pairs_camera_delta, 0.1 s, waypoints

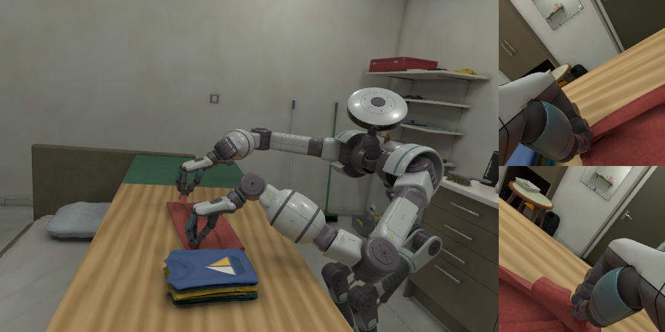R -269 106 1432, -35 93 12, -86 -27 -43, 0, tips 21 49 154, 30 64 155, 6 62 154. L -173 239 1124, -34 93 12, 87 27 42, 0, tips 20 -51 153, 30 -61 154, 6 -65 154. Base. Camera 551, 11 -97 -22

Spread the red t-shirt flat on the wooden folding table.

R: position x=+39 y=+27 z=+23 rotation rx=-1.2 ry=-0.8 rz=+2.9 thumb thumb_x=+5 thumb_y=+38 thumb_z=-18 index index_x=-2 index_y=-27 index_z=-13 middle middle_x=+0 middle_y=-10 middle_z=-5 | L: position x=+13 y=+6 z=+7 rotation rx=-1.2 ry=-0.9 rz=+3.2 thumb thumb_x=+5 thumb_y=-34 thumb_z=-16 index index_x=-2 index_y=+22 index_z=-11 middle middle_x=+1 middle_y=+11 middle_z=-6 | base forward=+0 left=+0 turn_left=+0.0
